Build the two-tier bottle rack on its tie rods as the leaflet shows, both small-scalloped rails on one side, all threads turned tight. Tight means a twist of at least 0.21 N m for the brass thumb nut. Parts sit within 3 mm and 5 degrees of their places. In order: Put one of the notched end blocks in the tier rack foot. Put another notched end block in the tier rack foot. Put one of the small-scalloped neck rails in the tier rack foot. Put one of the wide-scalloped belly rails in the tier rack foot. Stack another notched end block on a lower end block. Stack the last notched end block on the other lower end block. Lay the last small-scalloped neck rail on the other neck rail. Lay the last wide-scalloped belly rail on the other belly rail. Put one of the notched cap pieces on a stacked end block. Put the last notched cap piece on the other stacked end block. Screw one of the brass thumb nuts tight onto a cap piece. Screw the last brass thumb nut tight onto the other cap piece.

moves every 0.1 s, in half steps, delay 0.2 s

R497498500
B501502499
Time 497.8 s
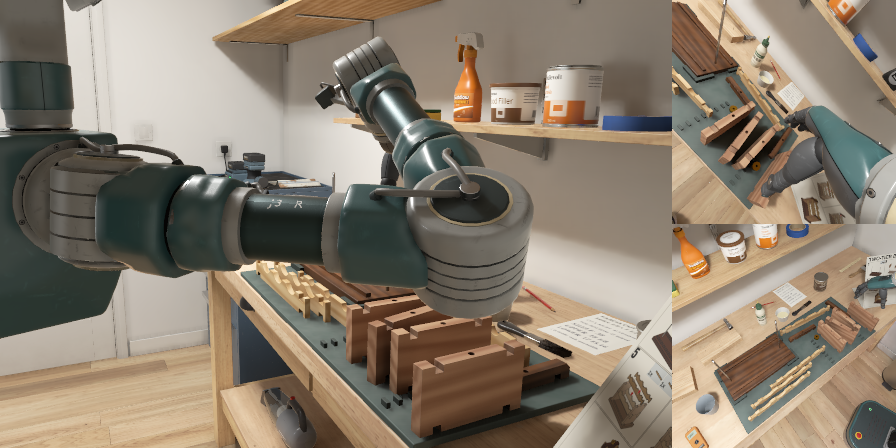C512 R526540449499600499574501567096t515488623i521606624m504606625r487607622l472604602e525526360

B503508497
B507517493
B511526489
B514534486
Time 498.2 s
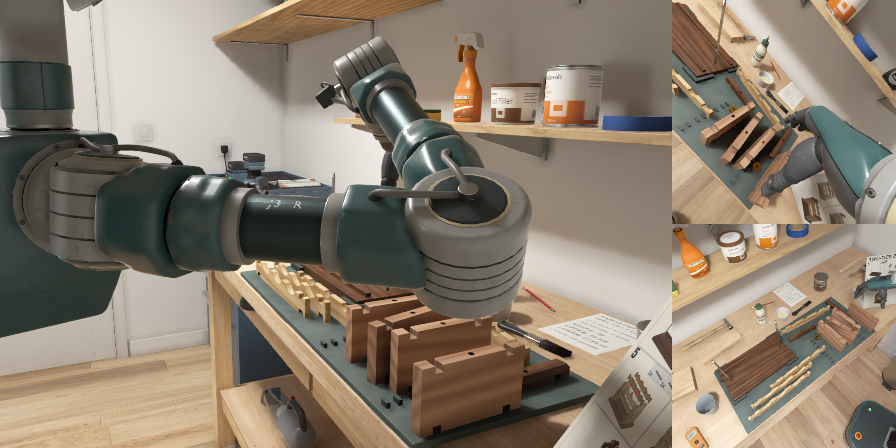C512 R526540450499600500575501567096t515488623i521606624m504606625r487607622l472604602e524526361

R495500503 B517541484
B520547481
B523553478
B525558476
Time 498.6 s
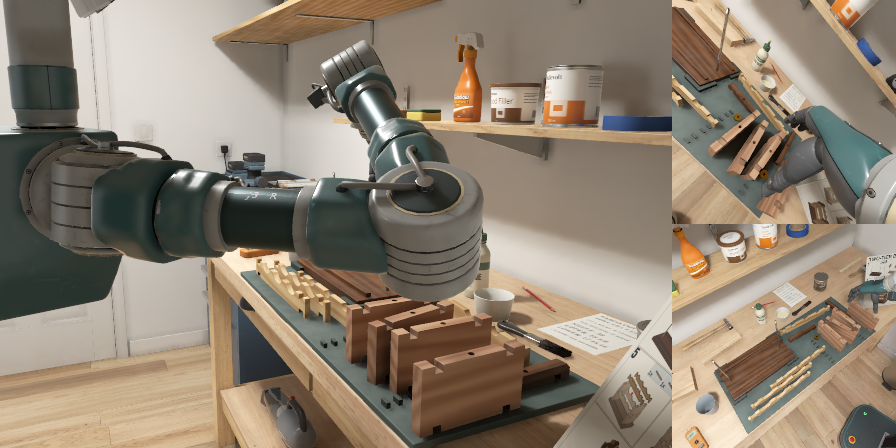C512 R522540461499600500577501563096t515488623i521606624m504606625r487607622l472604602e518526370

B527561475
B528564474
B528565473
B528566472
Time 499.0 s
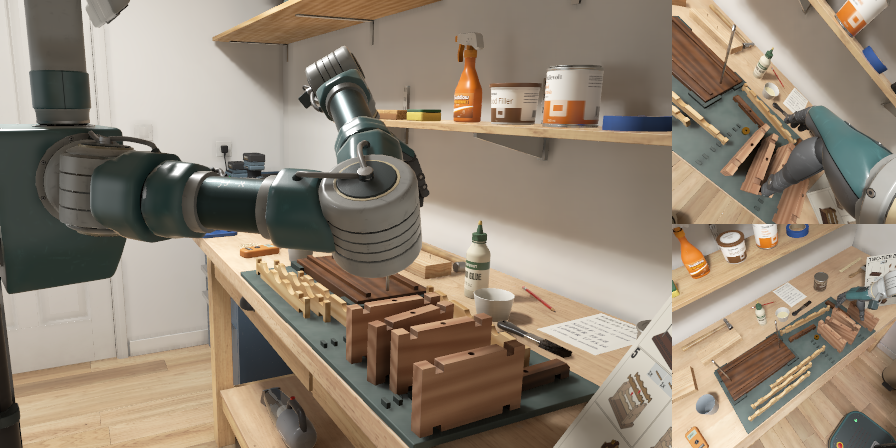C512 R517540478499600500582501558096t515488623i521606624m504606625r487607622l472604602e508526387

B528565472
B528564473
B526561475
B524557477
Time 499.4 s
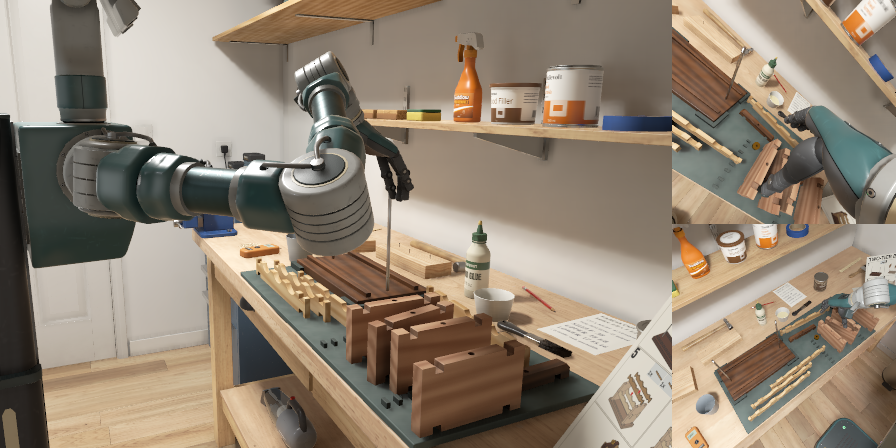C512 R514540497499600500586501551096t515488623i521606624m504606625r487607622l472604602e496526407

B522552478
B520546480
B517540483
B514533487
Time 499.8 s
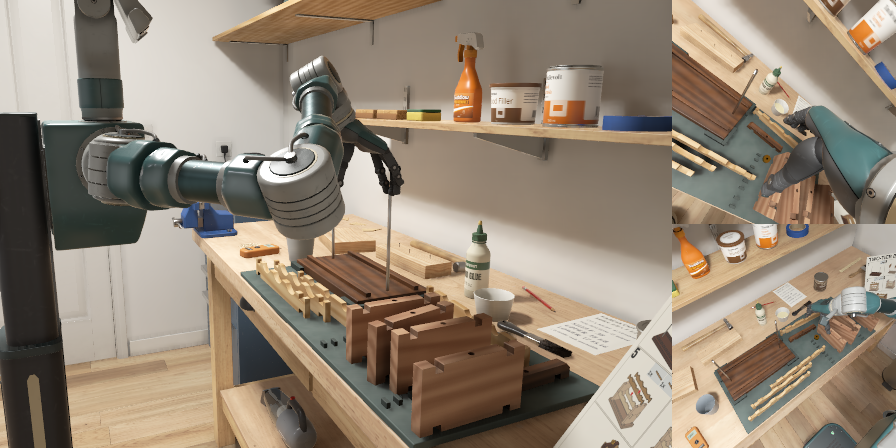C512 R512540514499600500589501545096t515488623i521606624m504606625r487607622l472604602e488526426

B510525490
B507516493
B503508497
hold
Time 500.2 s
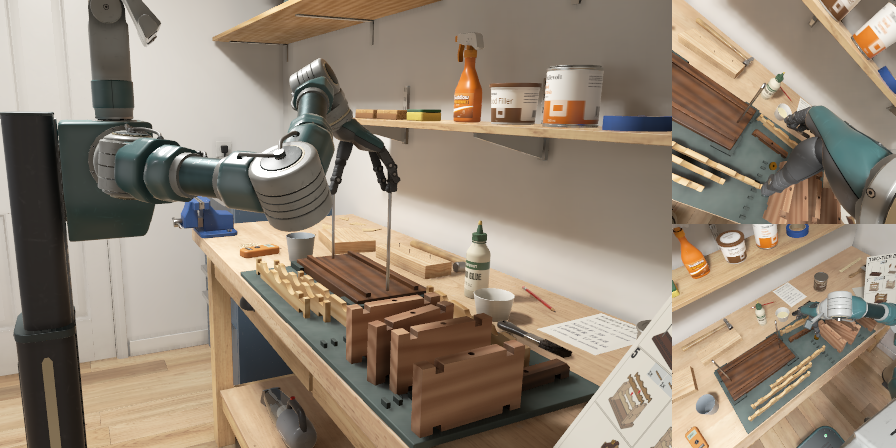C512 R512540523499600500591501542096t515488623i521606624m504606625r487607622l472604602e483526437

hold
hold
hold
R503504487497490498500t500501500i500499500m500499500r500499500l500499500
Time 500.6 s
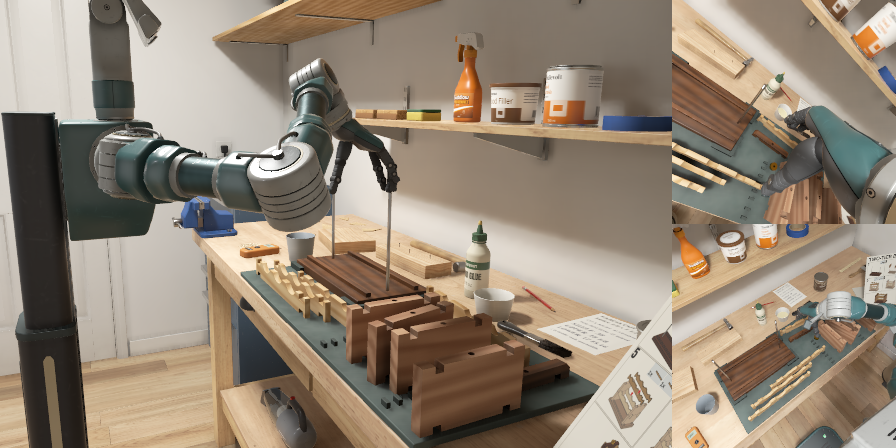C512 R511540523499600500591501541096t515488623i521606624m504606625r487607622l472604602e483526438

R510510465494480495500t500506501i500494501m500493500r500493500l500495503
R517516442491472495500t500511501i500489501m500488500r500488500l500492504
R521518435489468494500t500515501i500486501m500488500r500488500
R520520432489464491500t500513500i500488500m500488500r500488500l501493503
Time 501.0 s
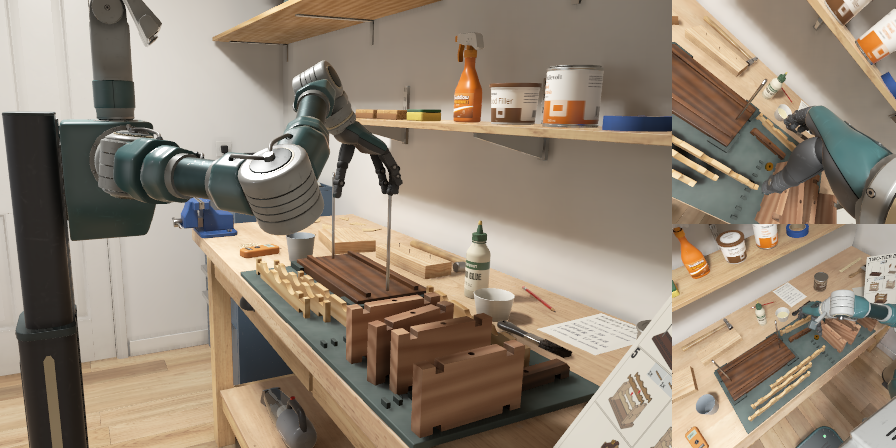C512 R513541519501600497587501550094t515492624i521601625m504602625r488602622l472601604e480527435

R520520436490466490500t500512500i500489500m500488500r500488500l501493503
R513512461495480493500t500513500i500489500m500488500r500488500l500489502
R503504487t500513500i500489500m500488500r500488500l500486501
R498500503498498499500t500501500i500497500m500496500r500495500l500491500
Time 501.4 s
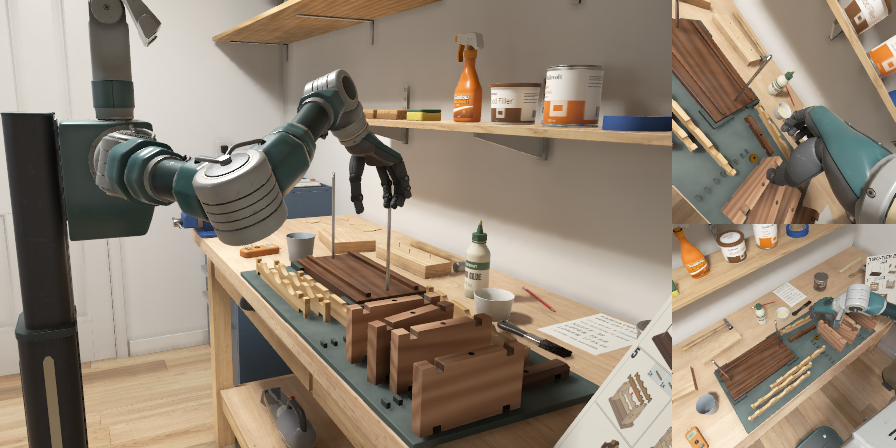C512 R518546504508599491572501569061t515509624i521584626m504585625r488585622l473591608e469527422

Rt501510498i500494499m500497499r500495500l500493500
Rt500499500i500497500m500498500r500498500l500498500
Rt500503500i500496500m500495500r500496500l500496500
Rt499501500i500498500
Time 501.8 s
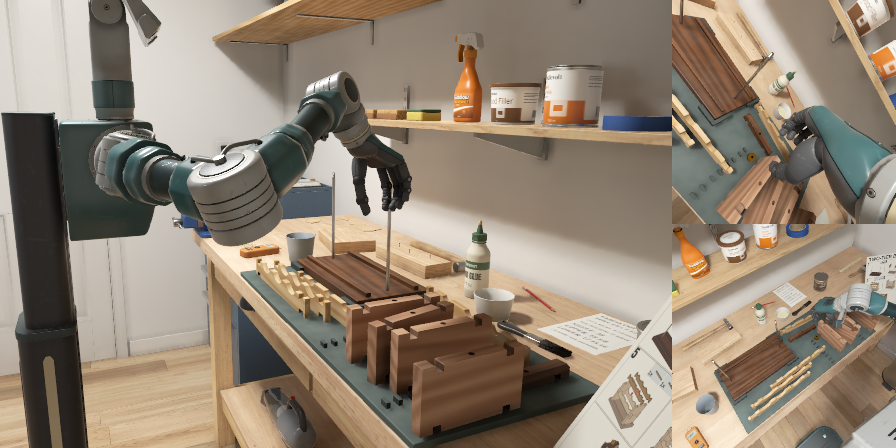C512 R519546504509599490571501570041t516520624i521575625m504577625r488576622l473578609e468527421

R494498501t501518497i500491498m500496499
Rt500501500i500499500m500499500
R494498501t501507499i500496500m500497500
R496498502t499492502i500504501m500500501
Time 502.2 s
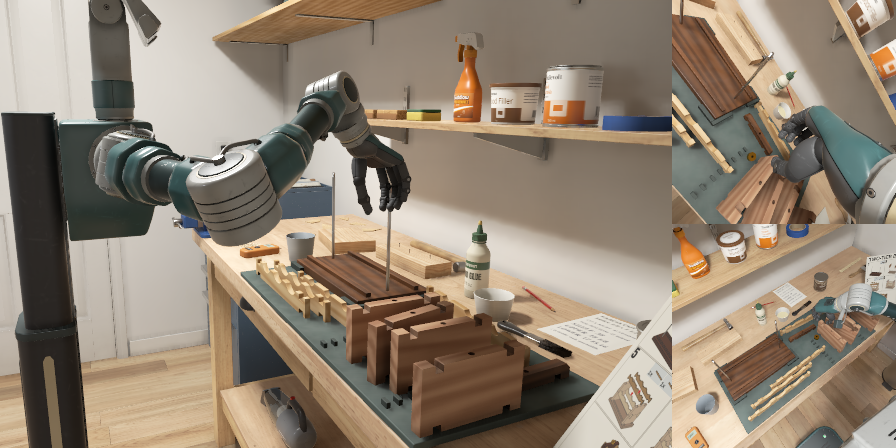C512 R518546504509599490571501570027t516528623i521569624m504572625r488573622l473575609e467527421

hold
hold
Rt500498500m500501500
Re494492495
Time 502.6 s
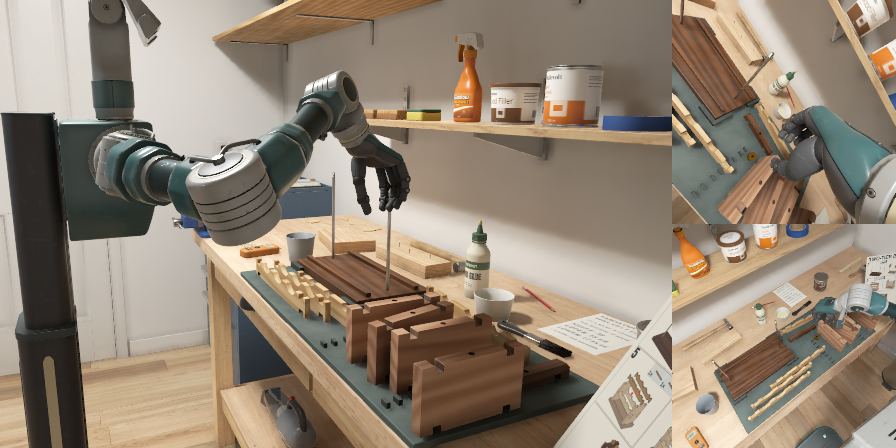C512 R518546504509599490571501570035t515522625i521572625m504572626r488573622l473575609e467527421

R497500500e492482494
Re487476490
Re487474490
Re487470490
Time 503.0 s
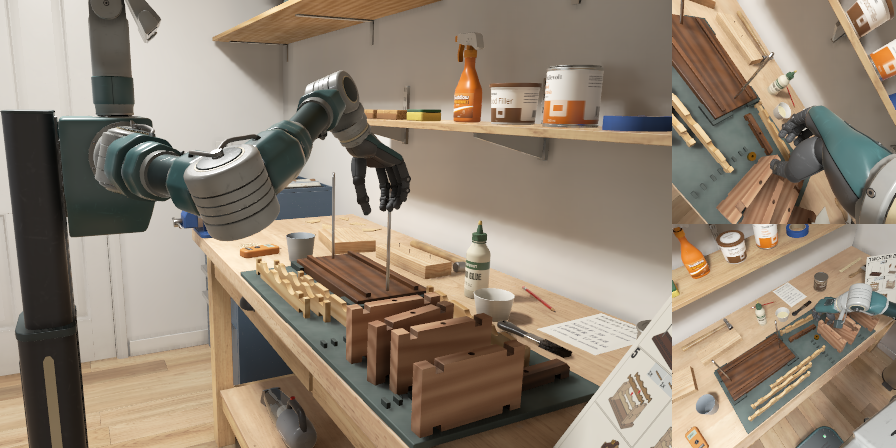C512 R518546504509599490571501570036t515521625i521572625m504572626r488573622l473575609e467525420

Re487466490
Re488468493
Re489464491
R498500503e491464493
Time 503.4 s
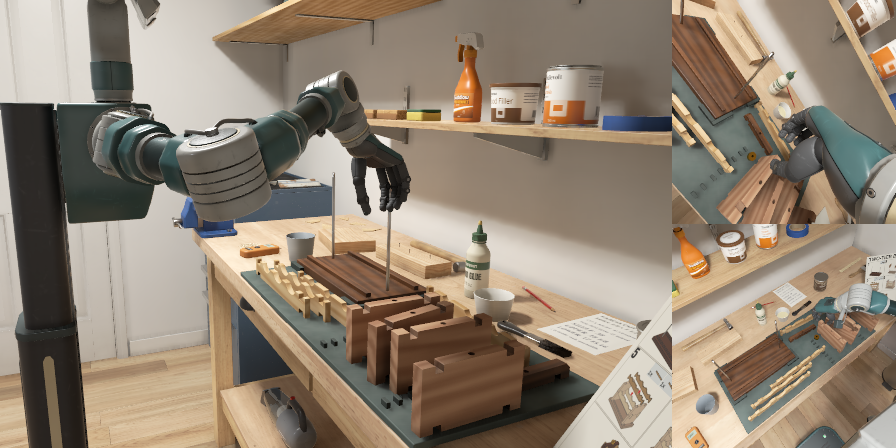C512 R518546504509599490571501570036t515521625i521572625m504572626r488573622l473575609e465519419

Re491470495
Re492472494
R496498502e492474494
Re494484495
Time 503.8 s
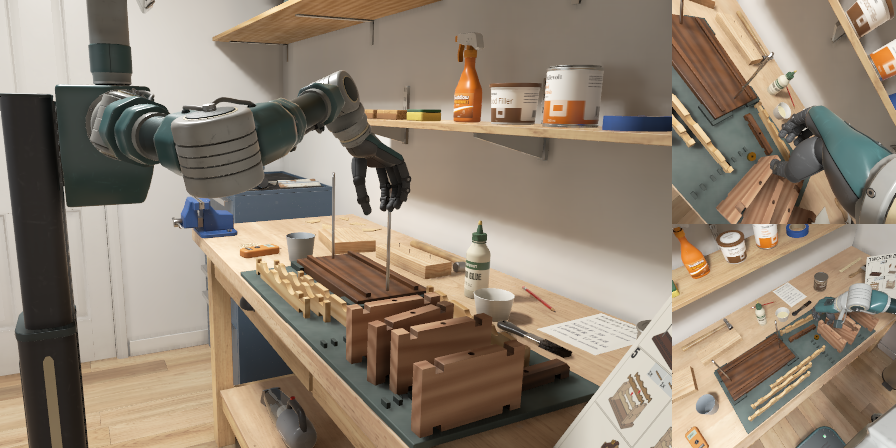C512 R518546504508599490571501570036t515521625i521572625m504572626r488573622l473575609e463513418

hold
hold
R500498497500498500500
R507506472495486496500
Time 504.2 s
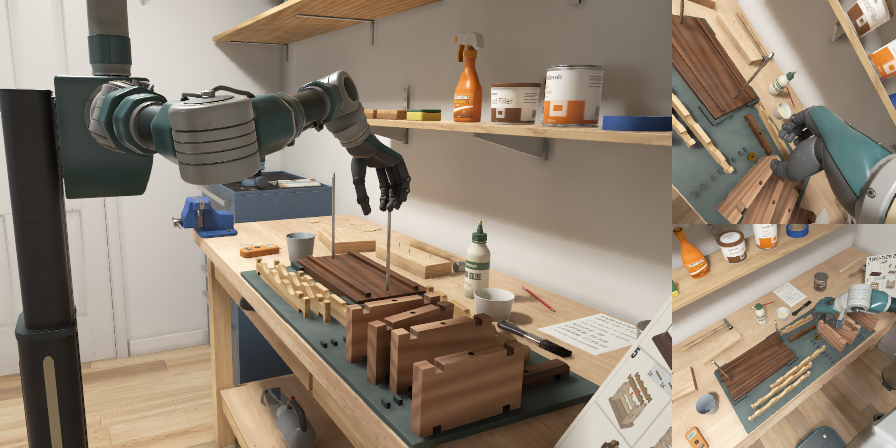C512 R518546504509599490571501570036t515521625i521572625m504572626r488573622l473575609e463509417

R514514450493474492500
R509512459495480493500
R502502484
hold
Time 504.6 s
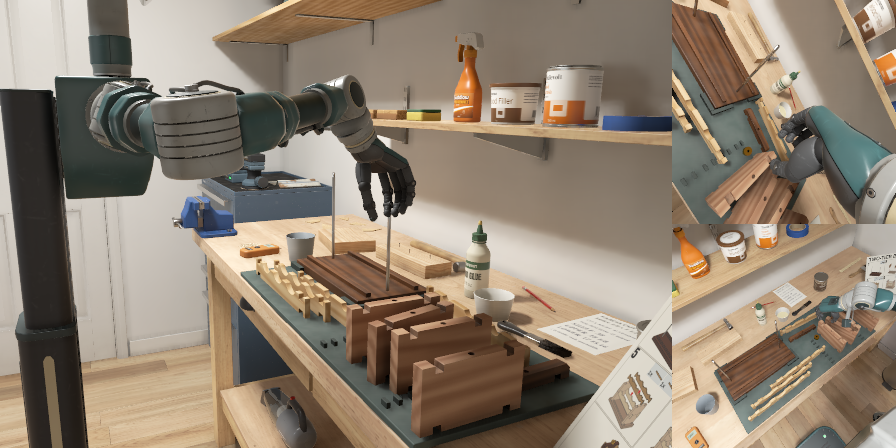C512 R521548497513599489563501578036t515521625i521572625m504572626r488573622l473575609e458508414

hold
hold
R497500498
hold
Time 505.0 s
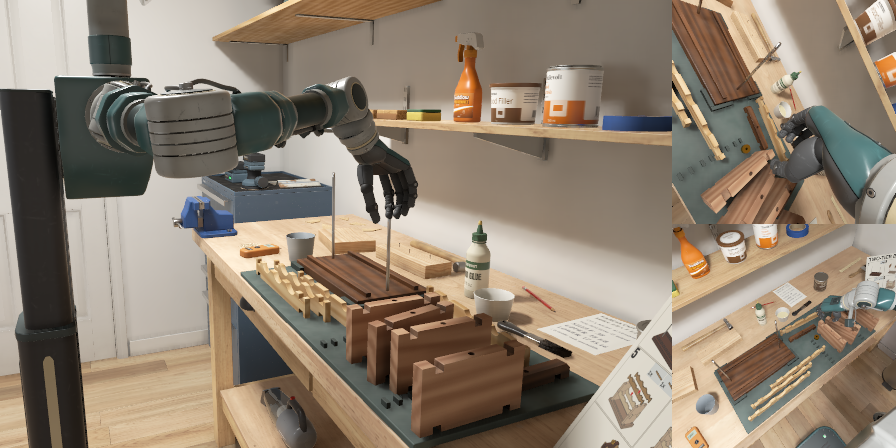C512 R521548497513598488562501579036t515521625i521572625m504572626r488573622l473575609e457507413

hold
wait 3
R496498502
R493500505503500502500
R488500509506500505500
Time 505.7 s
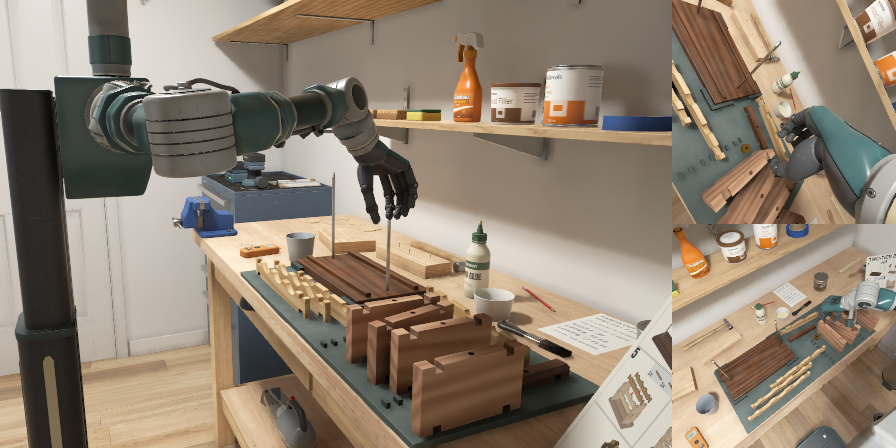C512 R521548496513598488562501579036t515521625i521572625m504572626r488573622l473575609e457507413

R486502512509500507500
R482502516513502510500
R477504520517502514500
R473502525520502516500
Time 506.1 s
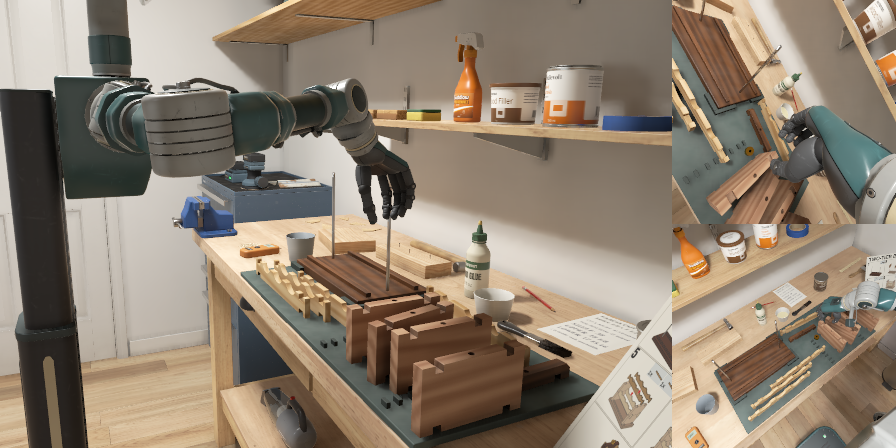C512 R519548498510599492562500579036t515521625i521572625m504572626r488573622l473575609e456507413

R469500529525504520500
R468496531527506524500
R467494532530508526500
R467488532536512528500
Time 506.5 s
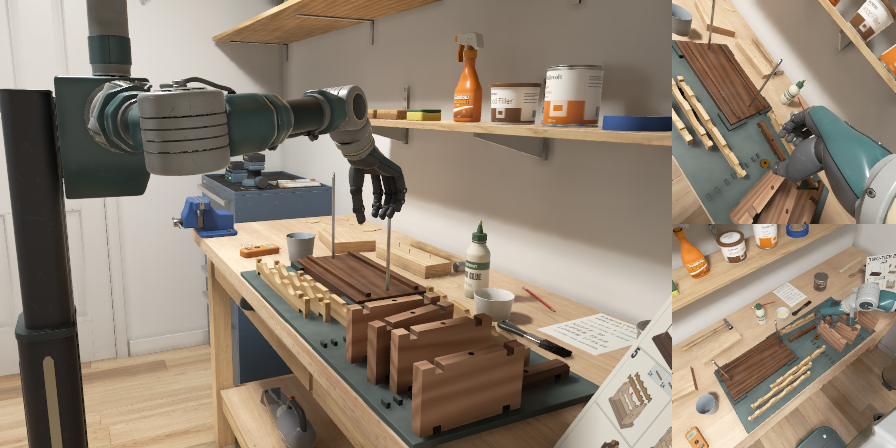C512 R514549503498600507564496577036t515521625i521572625m504572626r488573622l473575609e455506412

R468484534538514533500
R471478533541516535500
R478472531543520536500
R486466527545526540500
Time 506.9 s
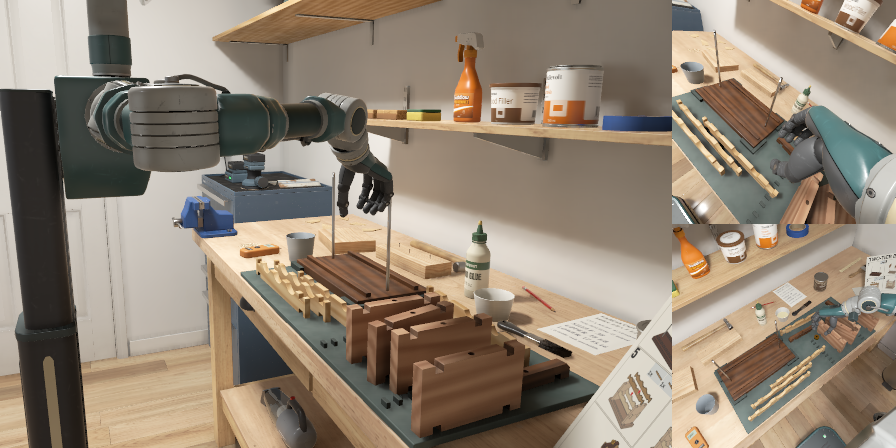C512 R507547511480592532571492570036t515521625i521572625m504572626r488573622l473575609e452505411

R494460523547530544500
R505458517548534546500
R518458506548540546500
R531460496548544548500
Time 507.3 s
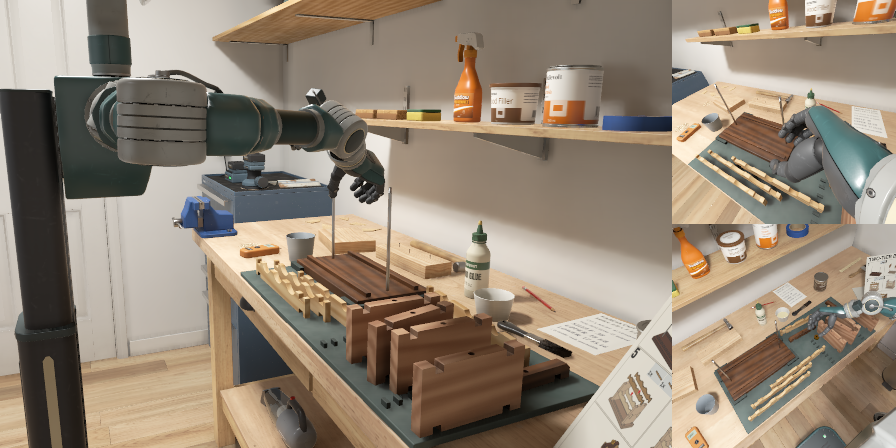C512 R504539518465568564585494552036t515521625i521572625m504572626r488573622l473575609e449504409

R542464485549548551500
R555474469546554554500
R563486455547558557500
R565500440545562559500
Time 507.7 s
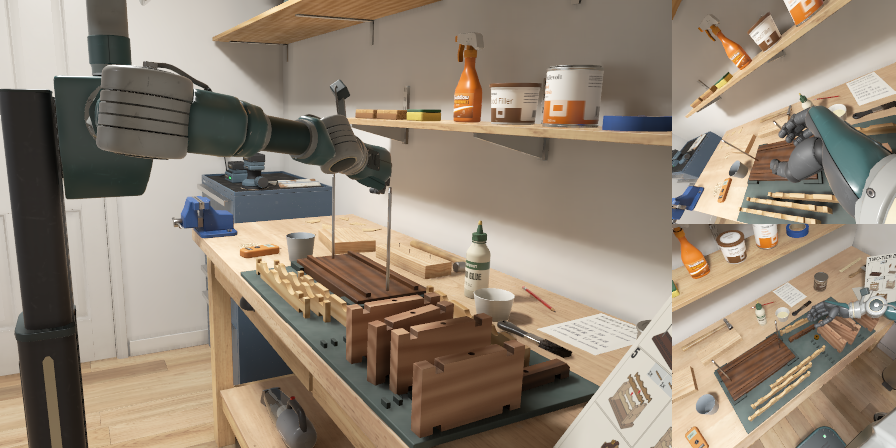C512 R511529517474528592596513524036t515521625i521572625m504573626r488573622l473575609e445501407

R567516425543564559500
R563536410540568562500
R555556398537570562500
R539574388533572564500
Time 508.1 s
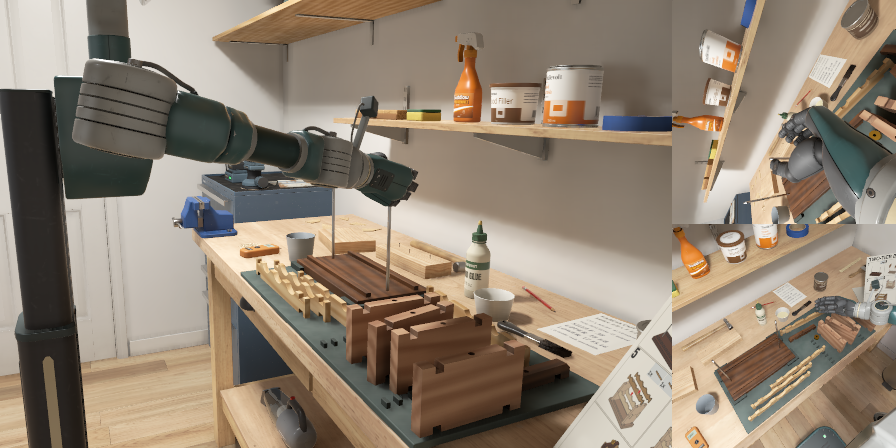C512 R527529505514493599586550491036t515521625i521572625m504573626r488573622l473575609e440501405

R519590382532572566500e473492492
R497602381529572566500e475496493
R478606389526570567500e477502494
R471600411529564563500e490502497
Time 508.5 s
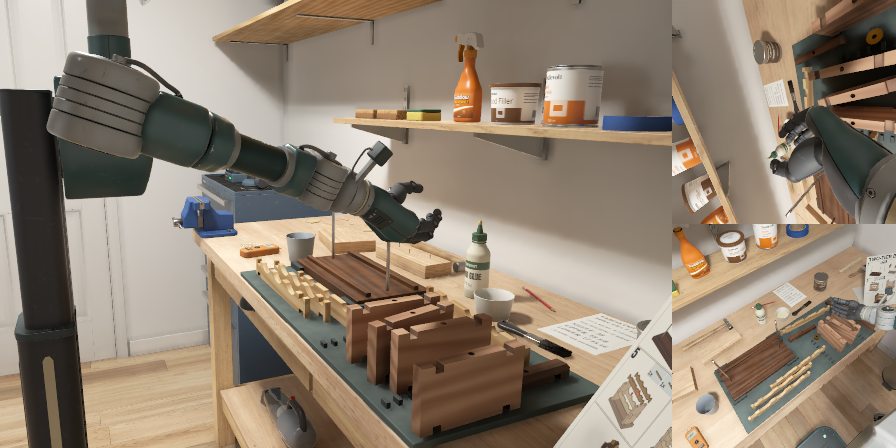C512 R538544480566490574543587474036t515521625i521572625m504573626r488573622l473575609e435500404

R474582446537554557500e504506501
R485558478540546549500e515510504
R490546500543540546500e519514505
R491538511543538542500e522516505
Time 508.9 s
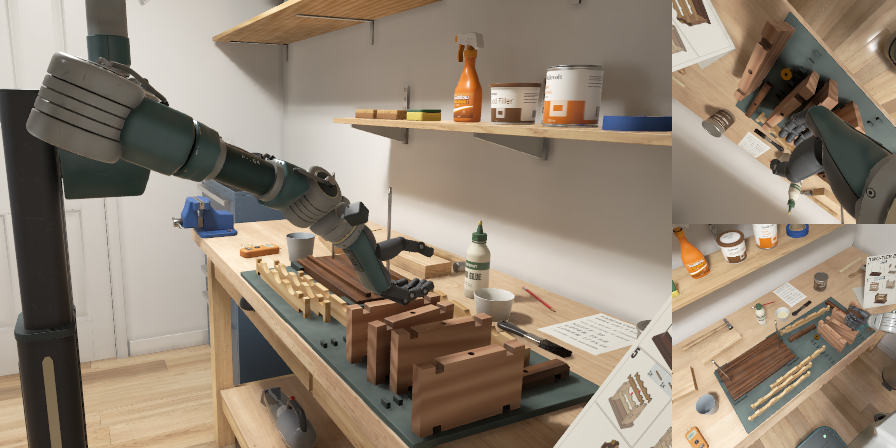C512 R534565459592514537490599488036t515521625i521572625m504573626r488573622l473575609e432501403

R486532517542536541500e521512506
R484526523540534539500e523510506
R483522528539532541500e521510506
R482516532537528540500e521508506
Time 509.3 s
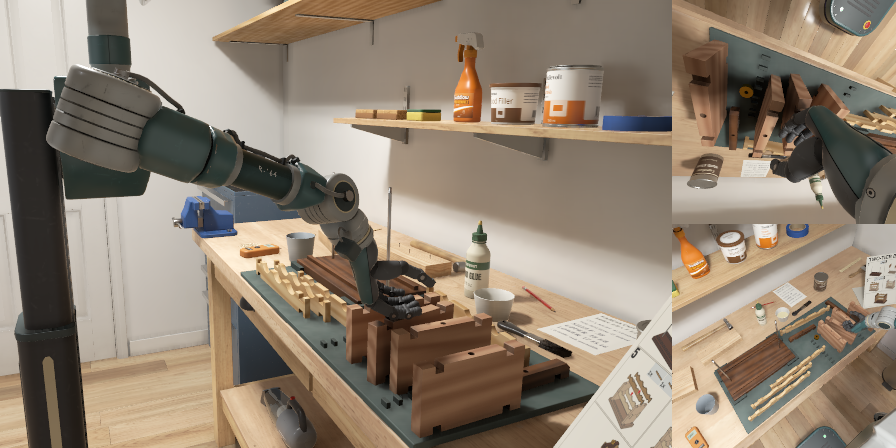C512 R532575459592535517461589525036t515521625i521572625m504573626r488573622l473575609e436503404

R484514536536526536500e521506509
R487508536534524534500i501505501e519506508
R489500537532522533500e519506508
R487492539529520531500e517504508
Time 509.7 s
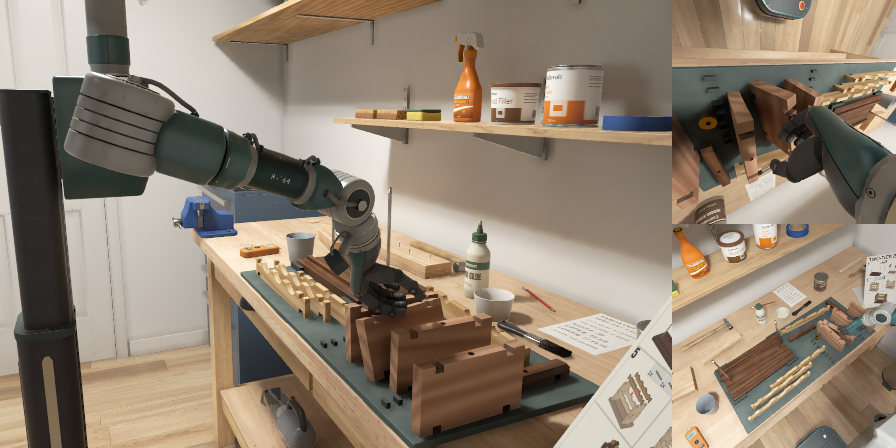C512 R528579465582557510448564557035t515521625i521570625m504572625r488573622l473575609e441505405

R486488537529518528500i500499500e515502507
R488486534526516525500e513502506
R491484531524514524500e512502507
R492482529522510520500e511502506
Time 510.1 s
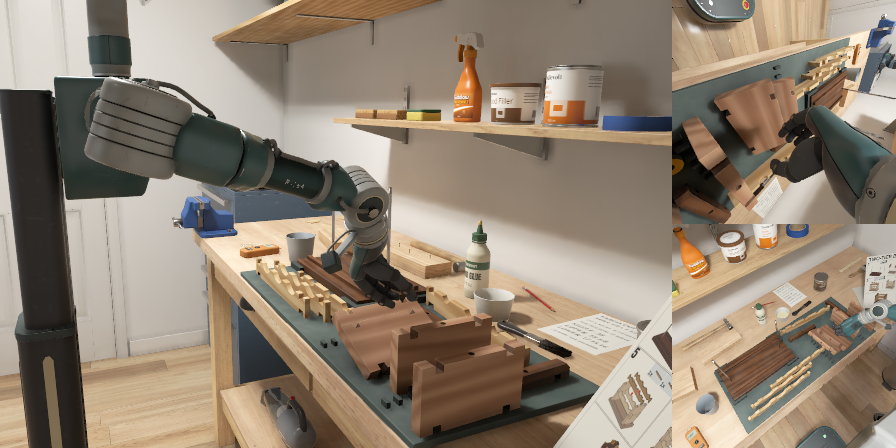C512 R525579473568572513447536577037t515521625i521573626m504572625r488573622l473575609e444506407

R493484525521510519500e509502505
R493486522518508516500e509502505
R494486521514506514500e509502505
R495486516511506511500e508500503
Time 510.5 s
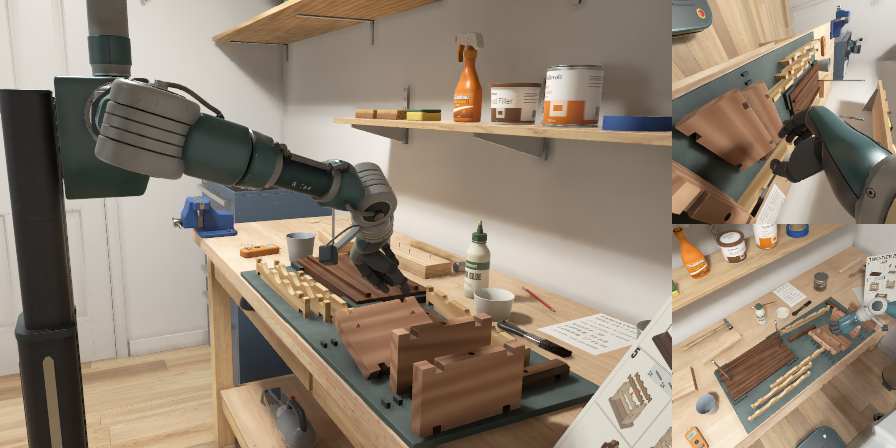C512 R524576479558579520451514586036t515521625i521572626m504572625r488573622l473575609e446506408

R496488515508504509500e505500504
R495492509506502505500e503500502
R496496505e500500500
Re500500500
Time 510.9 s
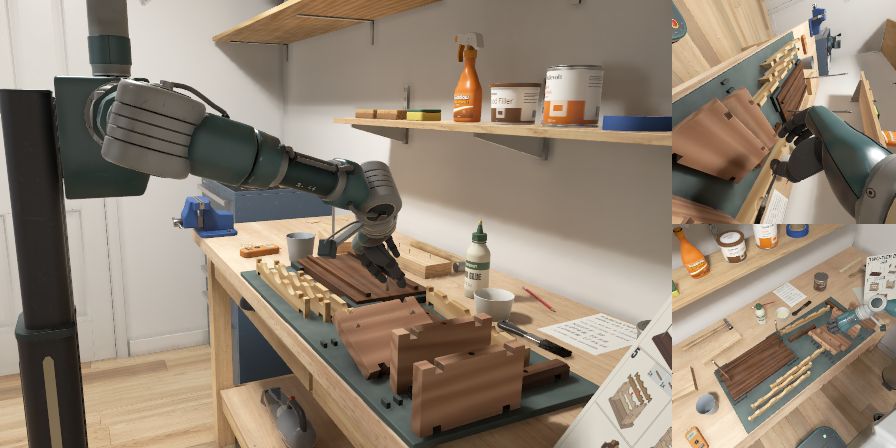C512 R523574482551582525454502589036t515521625i521572626m504572625r488573622l473575609e448506408

hold
hold
R491504521486504502500
R486508540472506503500
R485510552466506504500
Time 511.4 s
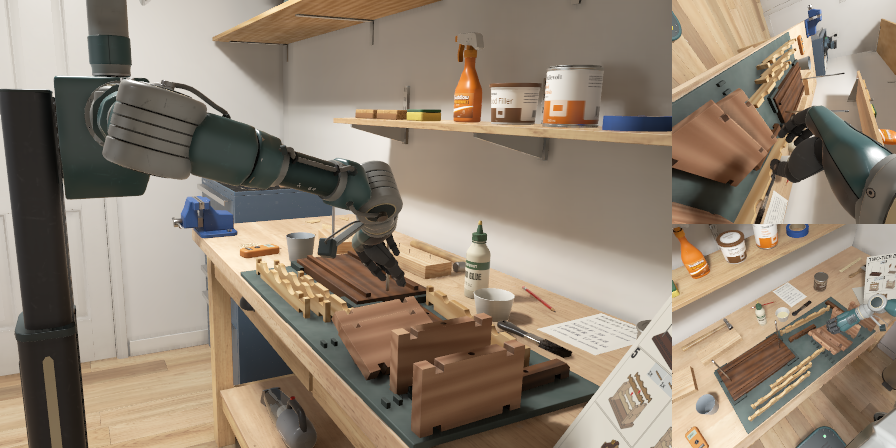C512 R523573483551582526454501589036t515521625i521572626m504572625r488573622l473575609e448506408

R486510550463506504500
R486512550463506504500e558494536
R486512550465506503500
R484514549465506503500
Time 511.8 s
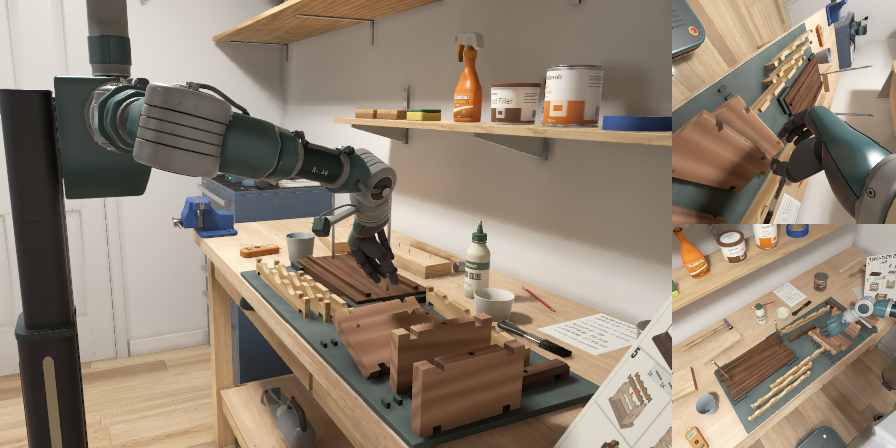C512 R521576491549587504457520588036t515521625i521572626m504572625r488573622l473575609e456507413

R483516548463508504500
R487516546463508504500
R488518541465506503500
R491522534465506503500
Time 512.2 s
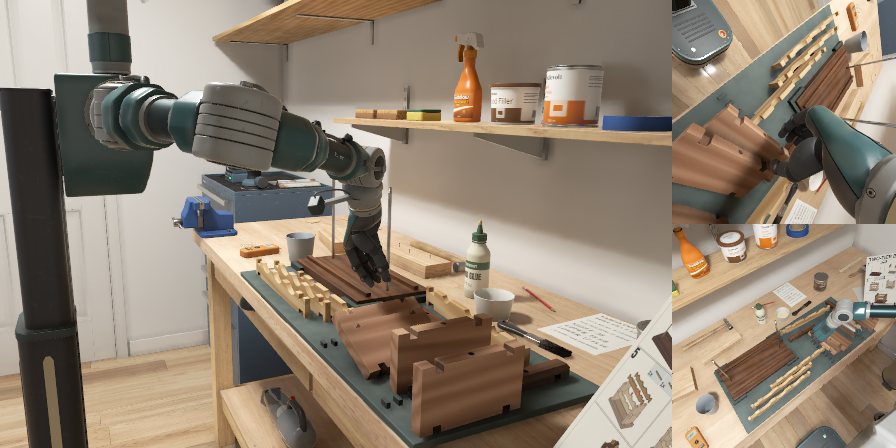C512 R518579500546586479460541582036t515521625i521572626m504572625r488573622l473575609e470506424

R493524525463506504500
R495528519465506506500
R497532513466506504500
R499532507468506502500e539482579
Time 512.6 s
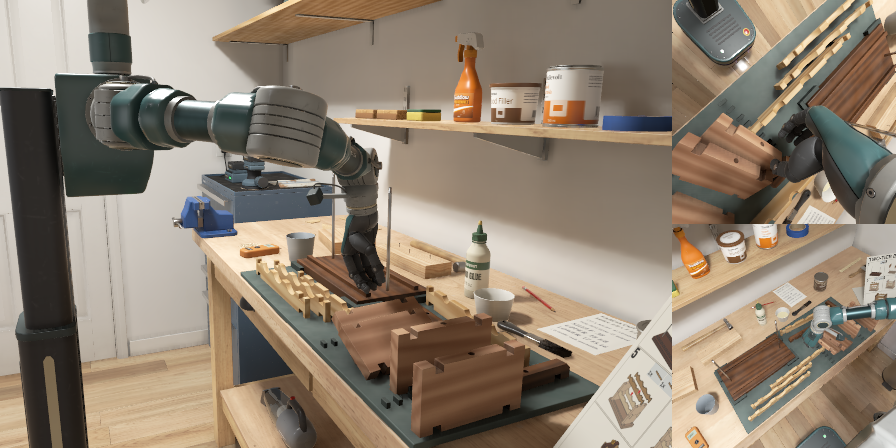C512 R517584506542579455462560570036t515521625i521572626m504572625r488573622l473575609e483507439

R500528503470506502500e533478572
R502514501482504501500e517492544
hold
hold
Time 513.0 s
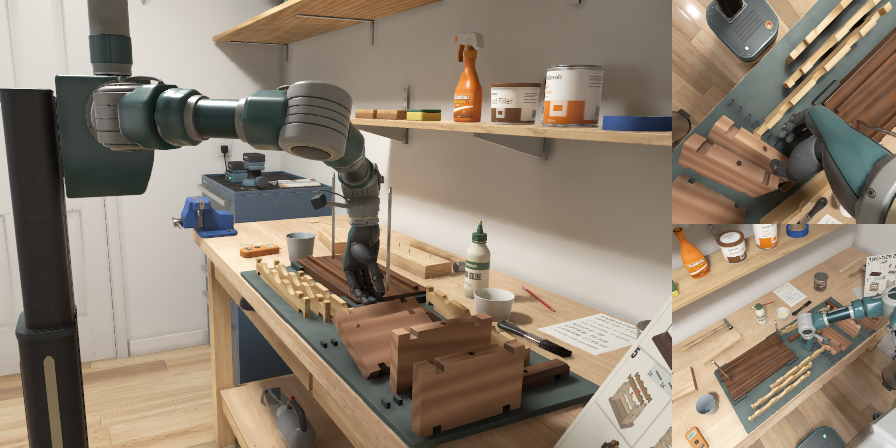C512 R518590507538566436463575555036t515521625i521572626m504572625r488573622l473575609e492505455

hold
hold
hold
hold
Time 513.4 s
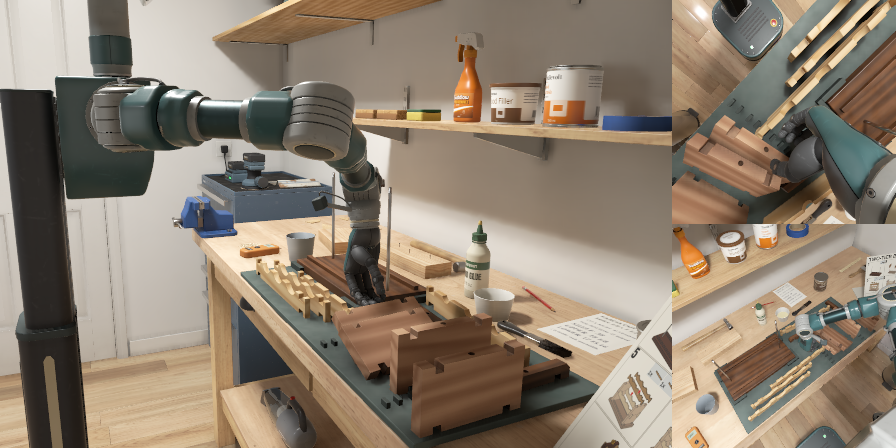C512 R518590507537565434463576554036t515521625i521572626m504572625r488573622l473575609e492505457

hold
R498502496
R501504493499498502500
R502504491
R503504492
R503504492
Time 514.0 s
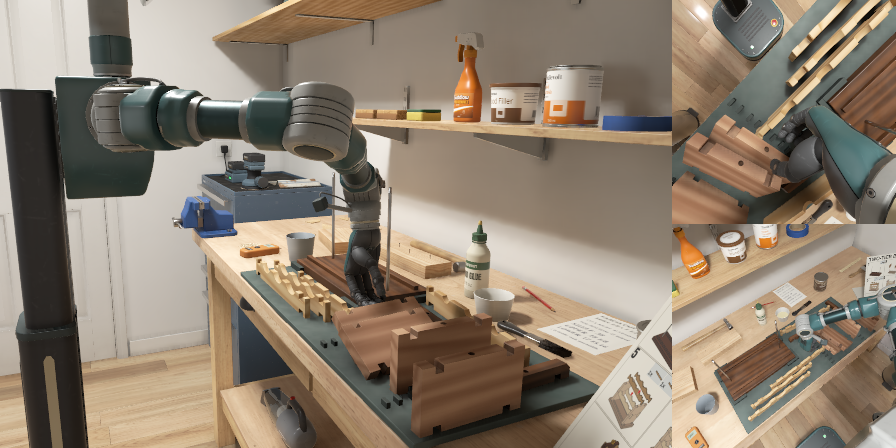C512 R518591506537565434462576553036t515521625i521572626m504572625r488573622l473575609e492505457

R503504492500498500500
R502504491
R502506491
R503506492
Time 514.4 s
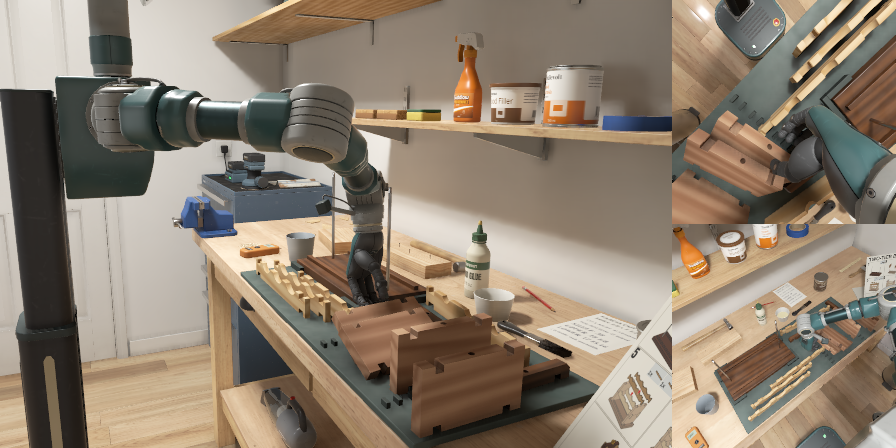C512 R519592504537565434462576553036t515521625i521572626m504572625r488573622l473575609e492506456

R502504494
R502504494
R502506491
R502506491
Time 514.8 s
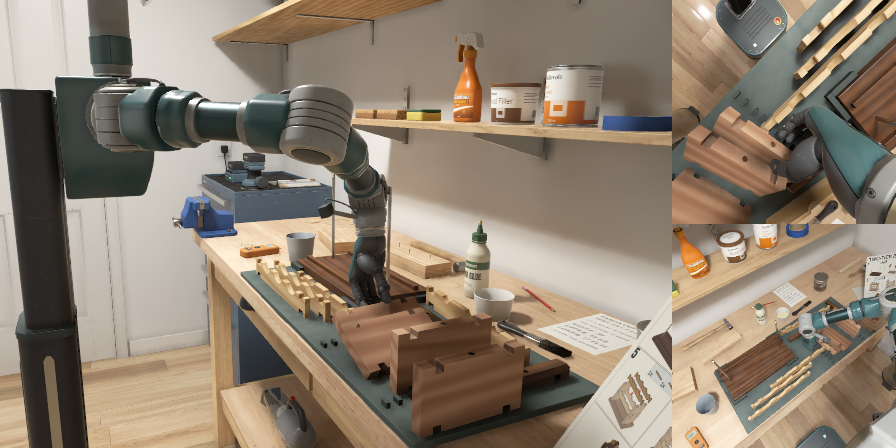C512 R520594502538565434461576553036t515521625i521572626m504572625r488573622l473575609e491506455

R503504492
R503504492
R503506492
R501506493
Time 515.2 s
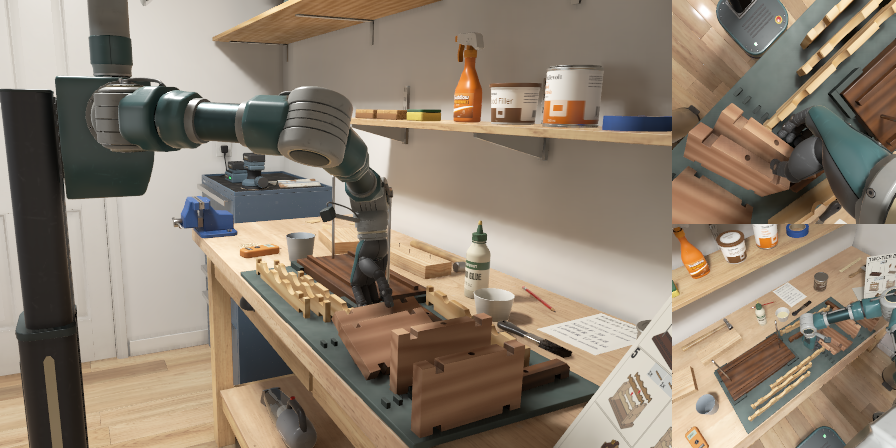C512 R521595500538565434461576553036t515521625i521572626m504572625r488573622l473575609e491507454

R501504493
R502504494
R501502496
hold
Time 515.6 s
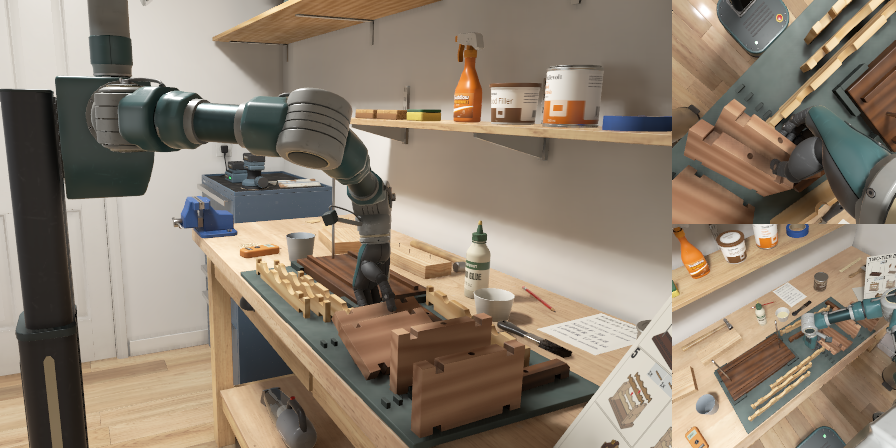C512 R522596498538565434461576553036t515521625i521572626m504572625r488573622l473575609e490508453

hold
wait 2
Rt500505500i500494500m500495500r500495500l500496500
Ri500493500l500495500
Rt500505500i500493500m500495500r500495500l500495500
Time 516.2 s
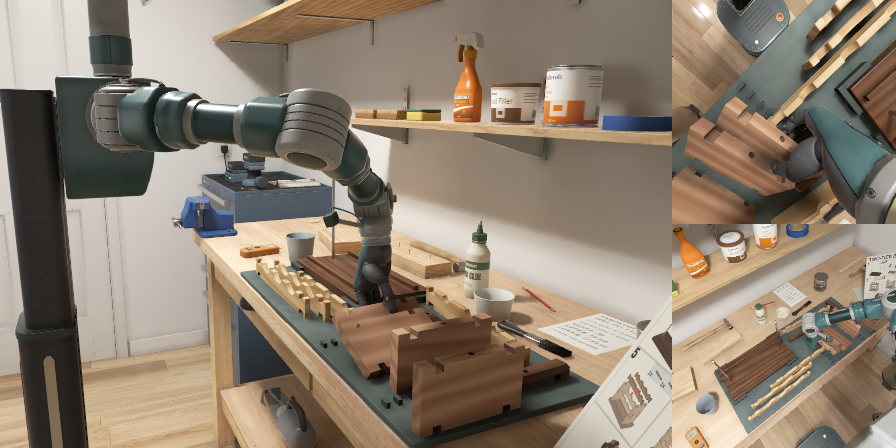C512 R523597498538565434461576553036t515521625i521572626m504572625r488573622l473575609e490508452

Rt500505500i500493500m500495500r500495500l500495500
Rt500505500i500493500m500495500r500495500l500495500
Rt500500499i500493500m500495500r500495500l500495500
Rt500499500i499498499m500494500r500495500l500495500
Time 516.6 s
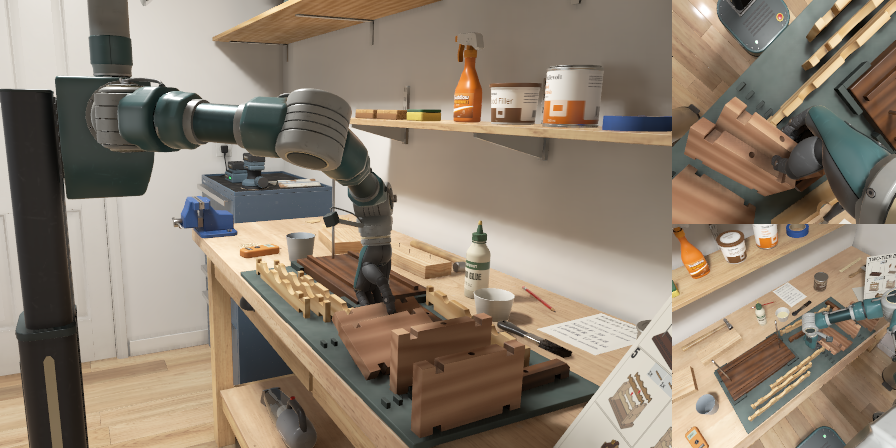C512 R523597498538565434461576553022t515527625i521563626m504565626r488565622l472568609e490508452

Rm500494500r500495500l500495500
Rt500503499i499494498m500499499r500494500l500494500
Rt501516496i500488497m500498498r500493500l500493500
Rt503528491i499483495m500495497r500496498
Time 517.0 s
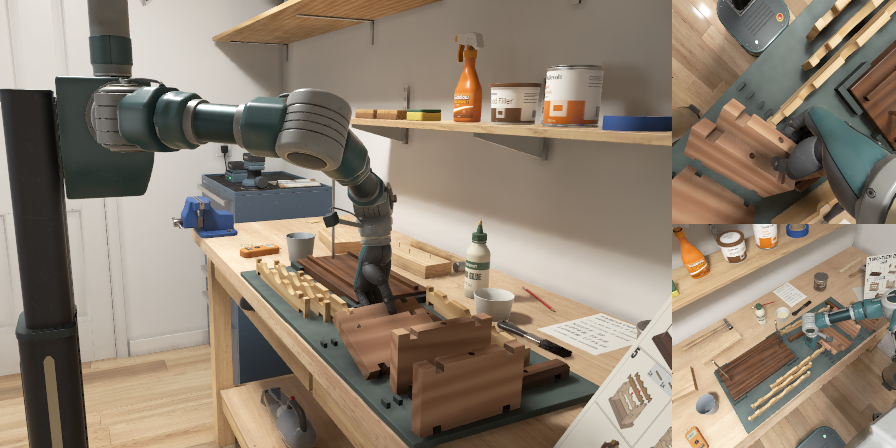C512 R523597498538565434461576553020t515525625i521561626m504560626r488559622l472561609e490508452

Rt503533487i499482493m500493497r501494498l501498499
Rl502497499
R498492499503500500500t503533487i499481492m501493497r501495498
R500488497504498501500r501494497l502498499
R498484496506496502500
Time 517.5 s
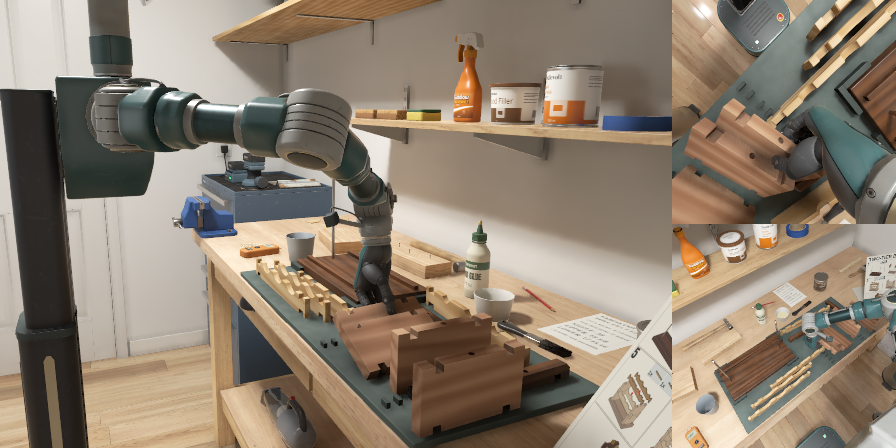C512 R523597498538565434461576552016t515528624i521559626m504559625r487558623l471557609e490508452

R498484496506496502500
R498484496506496502500
R500484497508498503500i501480492m500494498r500496498l501500500
R501484496508498503500
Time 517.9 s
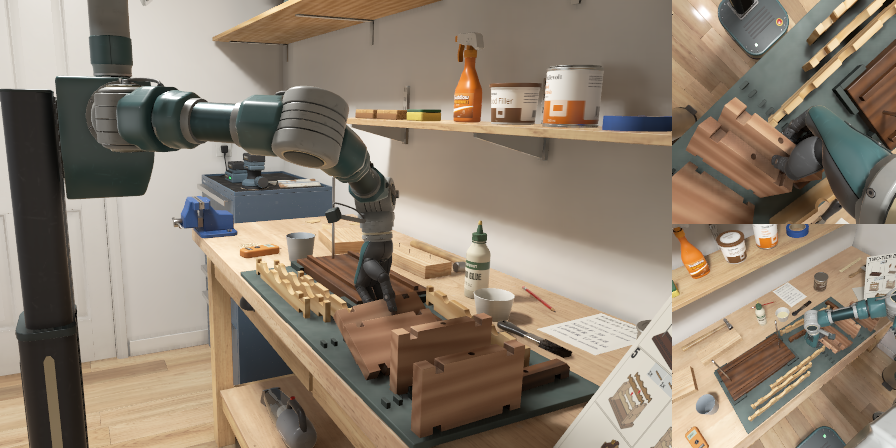C512 R523594497538568437459573554016t516528624i519559626m504558625r488557622l472556609e489507449

R501482496509498505500
R501482496511500506500
R502484494509500507500
R502486494508500506500t499533487r500497499
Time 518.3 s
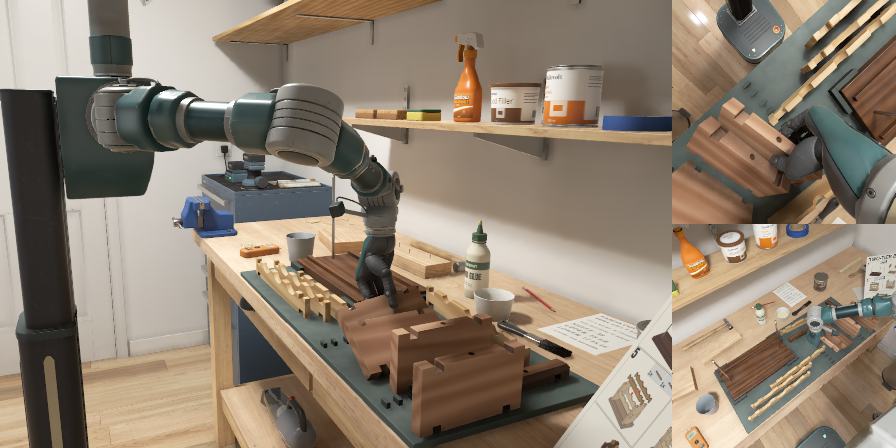C512 R523592496537573442455568558016t517527624i523559626m504558625r487556621l473556609e487506445

R501488496506500505500
hold
hold
hold
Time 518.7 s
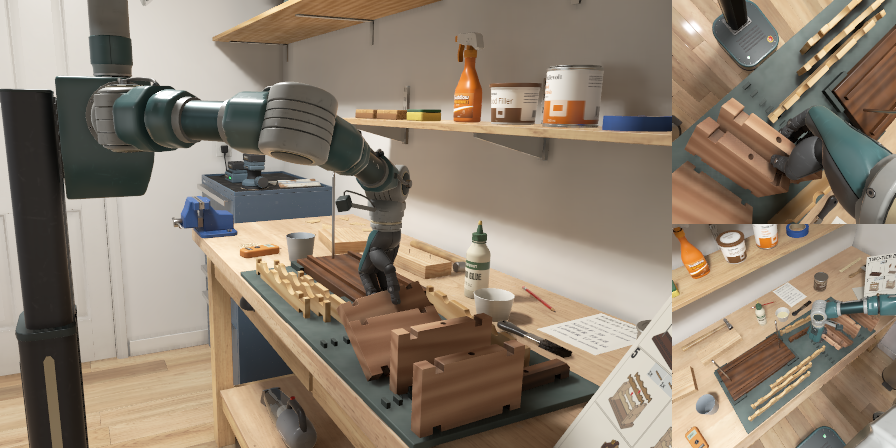C512 R524589495533578447453562563016t517527625i524559626m504558625r487557621l473556609e485506442

hold
hold
R498494496503500502500
R499488494506500505500
R502482491509498505500
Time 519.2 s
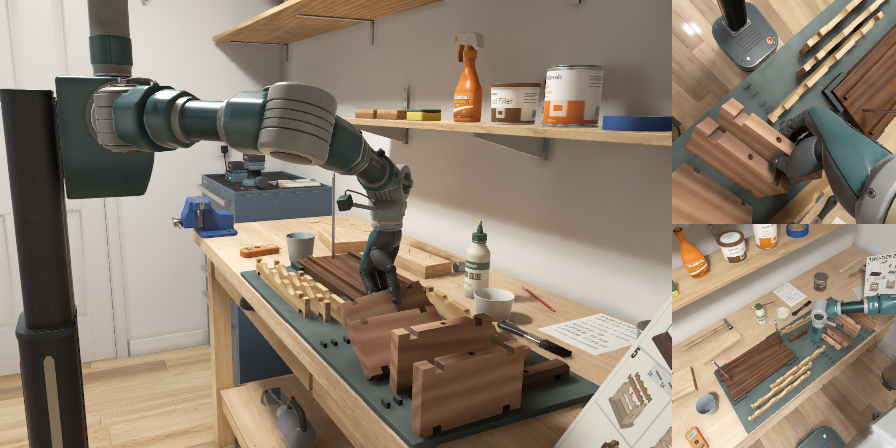C512 R524589495533579448452562563016t517527625i524559626m504558625r487557621l473556609e485506442

R503480492511498506500t498533487m500495498r501496499l501500500
R503482490512500507500
R503482490512500507500
R503482490512500507500
